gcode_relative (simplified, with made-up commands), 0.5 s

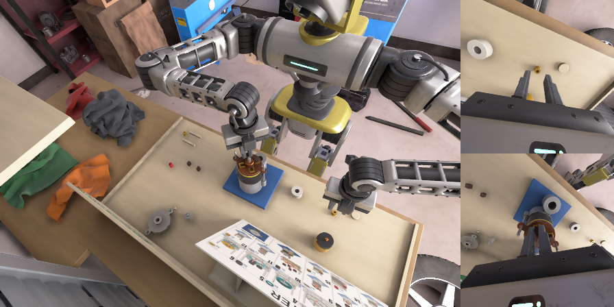R 331 -50 1021, 0 0 -100, -75 66 0, 8. L 299 235 905, 0 0 -100, -14 99 0, 28. Base. Camera 628 167 1586, -40 -38 -83, -55 83 -11

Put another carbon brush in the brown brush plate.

T1 G91 G1 X-0.5 Y-1.0 Z-3.9 A0.0 B0.0 C0.0 S0.0
